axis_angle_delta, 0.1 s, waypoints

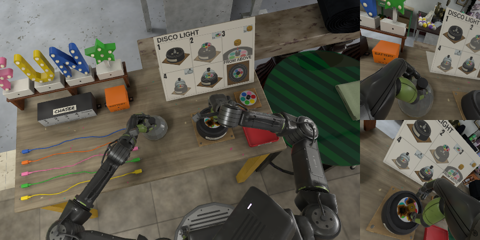R 505 -57 133, 0 0 -100, 100 -10 0, 40, tips 15 19 124, 23 74 125, 6 74 125, -10 40 66, -22 39 60. L 543 192 93, 22 -76 -61, -96 -28 0, 10, tips 16 -29 124, 15 -63 126, 6 -45 63, -10 -43 56, -22 -42 51. Base. Camera 81 135 1084, 41 -5 -91, -21 -98 -4

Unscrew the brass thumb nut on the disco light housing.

right position: -0.2 0.0 -0.6; rotation: 0.02 0.00 -1.00 18.0; gripper: 3.5; thumb: 0.0 0.3 0.0; index: 0.0 -0.3 0.0; middle: 0.0 -0.3 0.0; ring: 0.0 0.0 0.1; little: 0.0 0.0 0.0
left rotation: -0.96 -0.30 -0.02 0.1; gripper: 0.0; thumb: 0.2 -1.1 -0.3; index: 0.1 1.1 -0.3; middle: 0.0 0.0 0.0; ring: 0.0 0.0 0.0; little: 0.0 0.0 0.0
base: 0.0 0.0 0.0
